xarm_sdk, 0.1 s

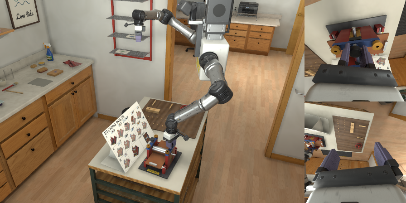R 544 -87 624, 0 0 -100, 0 -100 0, 94. L 286 595 166, 0 0 -100, 67 75 0, 28. Base. Camera 345 1841 1195, 4 -86 -50, -100 -5 1
right.set_servo_cartesian([544.3, -86.6, 624.3, -180.0, 0.0, 0.0])
right.set_gripper_position(850)
left.set_servo_cartesian([286.3, 595.0, 165.9, -179.9, -0.3, 138.2])
left.set_gripper_position(256)
base.move(0.0, 0.0, 0.0)

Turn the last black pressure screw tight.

right.set_servo_cartesian([544.1, -86.6, 624.1, -180.0, 0.0, 0.0])
left.set_servo_cartesian([286.8, 595.2, 165.9, -179.9, -0.3, 137.2])
left.set_gripper_position(2)
base.move(0.1, 0.1, 0.0)
